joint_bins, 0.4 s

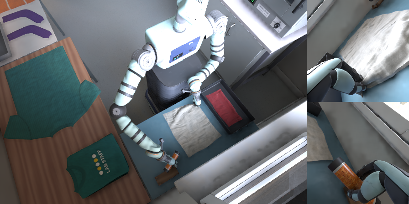R joints 39 65 -51 79 94 -31 -7, 558 -358 80, 14 7 -99, 89 44 16, 26, tips 13 21 104, 18 59 105, 3 60 105. L joints 18 15 -63 113 21 -108 99, 313 0 13, 0 0 -100, -100 7 0, 0, tips 13 -29 106, 19 -39 104, 4 -38 105. Torso joints 312. Base. Camera 542 -439 1258, -30 14 -94, 50 86 -3

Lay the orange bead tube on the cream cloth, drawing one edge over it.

123 126 139 147 173 98 68 35 128 128 128 128 128 128 128 128 128 128 128 128 128 128 128 128 0 128 128 128 128 128 128 128 128 128 128 128 128 128
